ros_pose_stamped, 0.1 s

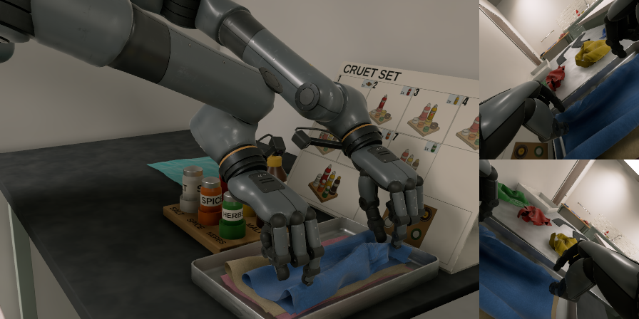R 621 1 55, 17 -13 -98, 76 -61 21, 11, tips 17 27 124, 25 66 125, 6 44 75, -13 40 67. L 734 163 55, 17 -13 -98, -74 64 -21, 10, tips 17 -28 124, 25 -65 125, 6 -44 75, -13 -40 66. Base. Camera 749 -626 390, -29 91 -28, 95 31 1
right_pose: {position: {x: 0.6212, y: 0.0013, z: 0.0549}, orientation: {x: 0.896, y: 0.431, z: 0.047, w: 0.097}}
right_gripper: {position: 0.0111}
right_thumb: {thumb_x: 0.0168, thumb_y: 0.0271, thumb_z: 0.1236}
right_index: {index_x: 0.0252, index_y: 0.0658, index_z: 0.1246}
right_middle: {middle_x: 0.0056, middle_y: 0.0437, middle_z: 0.0746}
right_ring: {ring_x: -0.0131, ring_y: 0.0402, ring_z: 0.0669}
left_pose: {position: {x: 0.7338, y: 0.1627, z: 0.0547}, orientation: {x: -0.415, y: 0.903, z: -0.093, w: 0.052}}
left_gripper: {position: 0.0101}
left_thumb: {thumb_x: 0.0172, thumb_y: -0.0277, thumb_z: 0.1236}
left_index: {index_x: 0.0251, index_y: -0.0649, index_z: 0.1246}
left_middle: {middle_x: 0.0056, middle_y: -0.0437, middle_z: 0.0749}
left_ring: {ring_x: -0.0131, ring_y: -0.0405, ring_z: 0.0663}
base: {forward: 0.0000, left: 0.0000, turn_left: 0.000}

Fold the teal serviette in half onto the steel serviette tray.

right_pose: {position: {x: 0.6229, y: -0.0003, z: 0.0556}, orientation: {x: 0.896, y: 0.431, z: 0.047, w: 0.097}}
right_gripper: {position: 0.0203}
right_thumb: {thumb_x: 0.0168, thumb_y: 0.0190, thumb_z: 0.1236}
right_index: {index_x: 0.0262, index_y: 0.0739, index_z: 0.1246}
right_middle: {middle_x: 0.0056, middle_y: 0.0438, middle_z: 0.0740}
right_ring: {ring_x: -0.0133, ring_y: 0.0402, ring_z: 0.0666}
left_pose: {position: {x: 0.7352, y: 0.1619, z: 0.0553}, orientation: {x: -0.416, y: 0.903, z: -0.093, w: 0.053}}
left_gripper: {position: 0.0194}
left_thumb: {thumb_x: 0.0172, thumb_y: -0.0195, thumb_z: 0.1236}
left_index: {index_x: 0.0261, index_y: -0.0730, index_z: 0.1246}
left_middle: {middle_x: 0.0056, middle_y: -0.0439, middle_z: 0.0744}
left_ring: {ring_x: -0.0133, ring_y: -0.0409, ring_z: 0.0662}
